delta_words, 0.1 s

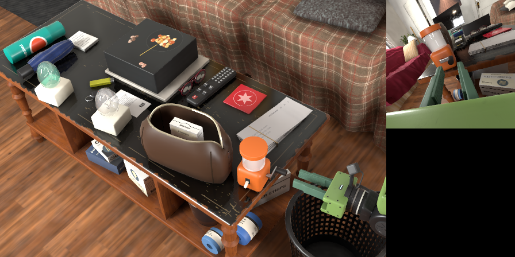R 166 1031 766, -86 0 51, 50 18 85, 30. Camera 1074, -7 73 68, 100 9 0

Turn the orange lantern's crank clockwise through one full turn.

R left 7 up 1 away 5 tipaway 0
